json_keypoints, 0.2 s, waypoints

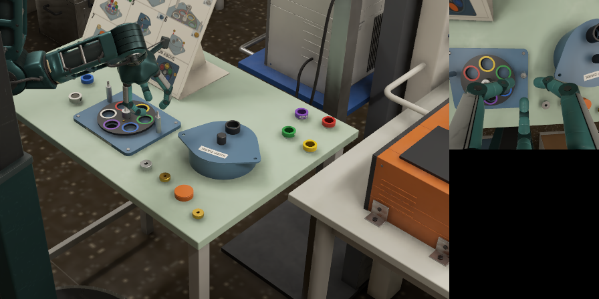R 294 -118 983, 22 -10 -97, -62 -78 -6, 39, tips 0 -28 152, 24 14 153, -24 14 152. Base. Camera -810 -1092 1979, 65 45 -61, 57 -82 1
{"arm": {"points": [268.2, -106.3, 1099.0, 312.8, -95.1, 984.3, 276.2, -141.4, 980.8], "thumb": [0.0, -28.0, 151.9], "index": [24.4, 14.1, 152.6], "middle": [-23.8, 13.7, 152.1]}, "base": [0.0, 0.0, 0.000]}

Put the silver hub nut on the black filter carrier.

{"arm": {"points": [240.9, -140.0, 1088.9, 286.2, -136.2, 974.0, 243.7, -176.7, 971.0], "thumb": [0.0, -28.0, 152.9], "index": [24.0, 13.6, 151.7], "middle": [-23.6, 14.3, 152.0]}, "base": [0.1, 0.0, 0.000]}
